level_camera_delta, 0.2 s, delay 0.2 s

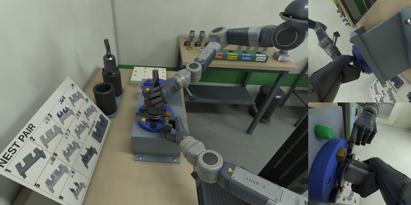R -14 446 537, -90 44 3, -13 -20 -97, 30, tips 21 19 123, 24 74 126, 5 54 120, -13 49 112, -27 63 109. L 22 484 432, -92 16 37, -37 -2 -93, 0, tips 31 -79 94, 20 -104 123, 5 -41 64, -10 -38 59, -22 -37 55. Base. Camera 656, 2 64 77, 100 -3 0

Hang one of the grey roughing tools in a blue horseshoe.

R506491496496500496485t497532491i498488499m500492495r502492495l501501500 L511497486502499497500t502501500i495500500m500501501r500500500l500500500 B500500500
